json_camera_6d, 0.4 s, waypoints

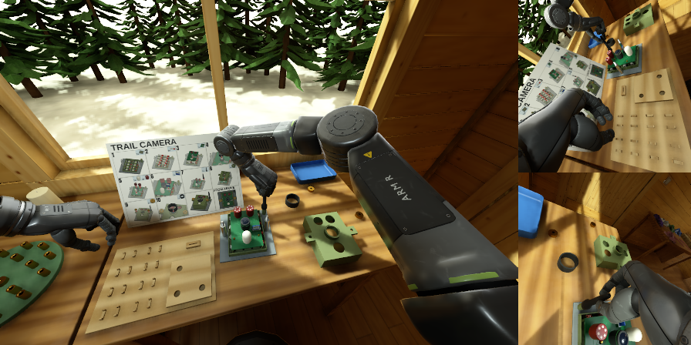R 20 71 618, 0 75 66, 94 23 -26, 1, tips 14 35 124, 16 59 126, 7 45 63, -10 43 56, -22 42 51. L -365 162 414, -2 76 65, -73 43 -53, 13, tips 15 -33 125, 24 -61 126, 7 -61 126, -10 -41 66, -22 -39 59. Base. Camera 567, 1 -76 -65
{"right": {"position": [0.020, 0.071, 0.618], "rotation": [0.351, -0.615, 0.706, 0.937, 0.231, -0.263], "gripper": 0.001, "thumb": [0.014, 0.035, 0.124], "index": [0.016, 0.059, 0.126], "middle": [0.007, 0.045, 0.063], "ring": [-0.010, 0.043, 0.056], "little": [-0.022, 0.042, 0.051]}, "left": {"position": [-0.365, 0.162, 0.414], "rotation": [0.682, 0.480, -0.551, -0.731, 0.433, -0.528], "gripper": 0.013, "thumb": [0.015, -0.033, 0.125], "index": [0.024, -0.061, 0.126], "middle": [0.007, -0.061, 0.126], "ring": [-0.010, -0.041, 0.066], "little": [-0.022, -0.039, 0.059]}, "base": [0.000, 0.000, 0.000]}

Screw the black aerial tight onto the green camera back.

{"right": {"position": [0.019, 0.072, 0.617], "rotation": [-0.198, -0.632, 0.749, 0.980, -0.119, 0.159], "gripper": 0.007, "thumb": [0.014, 0.031, 0.124], "index": [0.015, 0.062, 0.125], "middle": [0.007, 0.045, 0.063], "ring": [-0.010, 0.043, 0.055], "little": [-0.022, 0.042, 0.051]}, "left": {"position": [-0.365, 0.162, 0.414], "rotation": [0.682, 0.484, -0.549, -0.731, 0.431, -0.529], "gripper": 0.012, "thumb": [0.015, -0.033, 0.125], "index": [0.024, -0.061, 0.126], "middle": [0.007, -0.061, 0.126], "ring": [-0.010, -0.041, 0.066], "little": [-0.021, -0.039, 0.059]}, "base": [0.000, 0.000, 0.000]}
